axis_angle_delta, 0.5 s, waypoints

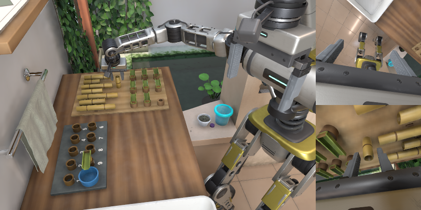R 364 -658 69, -17 -29 -94, 87 -50 0, 40. L 389 109 480, 0 0 -100, 0 -100 0, 110. Base. Camera 737 333 748, -40 -66 -64, -85 53 -2

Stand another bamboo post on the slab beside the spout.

right position: 0.0 0.0 0.6; rotation: -0.03 0.02 1.00 0.2; gripper: 1.0
base: 0.0 0.0 0.0
